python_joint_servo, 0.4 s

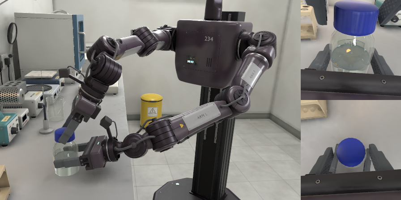R joints 89 -16 -46 4 -45 -67 -70, 761 -66 120, 42 -35 -84, -64 -77 0, 67. L joints 56 3 -45 36 -28 14 -152, 767 -73 47, 59 -78 -20, -80 -60 0, 68. Torso joints 636. Camera 1158 529 436, -76 -58 -30, -62 79 3
right.servo_j([1.548, -0.287, -0.802, 0.061, -0.786, -1.171, -1.226])
right.gripper.move(0.067)
left.servo_j([0.969, 0.060, -0.781, 0.621, -0.496, 0.246, -2.648])
left.gripper.move(0.068)
torso.move(0.636)

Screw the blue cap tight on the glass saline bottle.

right.servo_j([1.512, -0.213, -0.856, 0.204, -0.942, -1.129, -1.152])
right.gripper.move(0.070)
left.servo_j([0.970, 0.059, -0.782, 0.620, -0.496, 0.244, -2.648])
left.gripper.move(0.058)
